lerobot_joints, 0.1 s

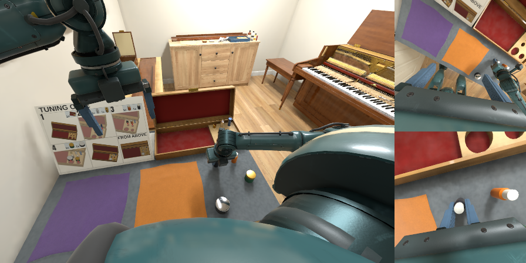R joints 28 63 -58 117 40 -73 -108, 389 -307 35, 26 -9 -96, -32 -95 1, 23. L joints 104 9 -82 87 -76 101 -99, 416 -28 371, 0 0 -100, 0 -100 0, 110. Torso joints 482. Base. Camera 101 -41 593, 63 -36 -69, -50 -87 0
{"right_j1.pos": 27.8, "right_j2.pos": 63.2, "right_j3.pos": -57.9, "right_j4.pos": 116.8, "right_j5.pos": 40.4, "right_j6.pos": -73.4, "right_j7.pos": -108.2, "right_grip.pos": 21, "left_j1.pos": 104.5, "left_j2.pos": 9.1, "left_j3.pos": -81.5, "left_j4.pos": 87.3, "left_j5.pos": -76.0, "left_j6.pos": 101.1, "left_j7.pos": -99.4, "left_grip.pos": 100, "t1.pos": 481.6, "forward.pos": 0.0, "left.pos": 0.0, "turn_left.pos": 0.0}

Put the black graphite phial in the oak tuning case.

{"right_j1.pos": 29.2, "right_j2.pos": 64.6, "right_j3.pos": -56.9, "right_j4.pos": 119.4, "right_j5.pos": 42.7, "right_j6.pos": -75.7, "right_j7.pos": -108.2, "right_grip.pos": 16, "left_j1.pos": 104.5, "left_j2.pos": 9.1, "left_j3.pos": -81.5, "left_j4.pos": 87.4, "left_j5.pos": -76.0, "left_j6.pos": 101.1, "left_j7.pos": -99.3, "left_grip.pos": 100, "t1.pos": 481.7, "forward.pos": -0.1, "left.pos": -0.1, "turn_left.pos": 0.0}
